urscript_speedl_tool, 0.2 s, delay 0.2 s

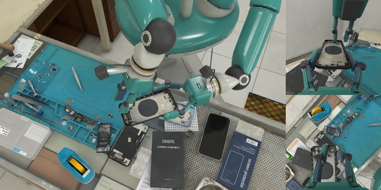R -79 629 351, -41 90 -15, -34 0 94, 30. L 24 648 357, -94 0 -33, -33 0 94, 75. Camera 802, -3 86 51, 100 4 0

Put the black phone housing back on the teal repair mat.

speedl(in_tool([-0.001, 0.005, -0.004, 0.00, 0.00, 0.00]), a=5) # right
rq_move(175) # right
speedl(in_tool([0.000, 0.000, 0.000, 0.00, 0.00, 0.00]), a=5) # left
rq_move(82) # left
